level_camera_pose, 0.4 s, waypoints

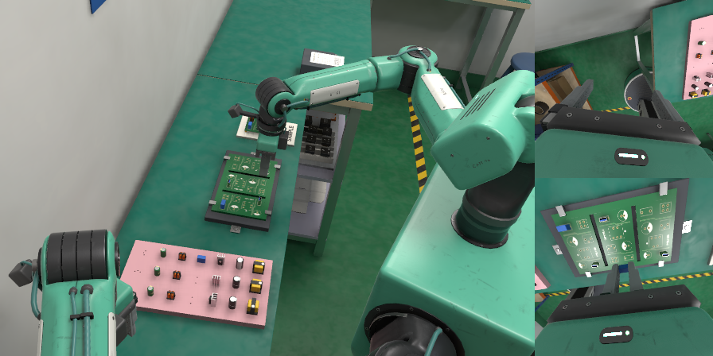R 85 836 1007, -1 100 0, 13 0 99, 17. L -159 690 386, 0 100 0, 49 0 87, 110. Camera 915, 7 65 76, 99 -11 0
R521709502499600500513500599017 L460673347500600500549500587110

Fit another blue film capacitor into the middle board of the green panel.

R522715504500600500513500599000
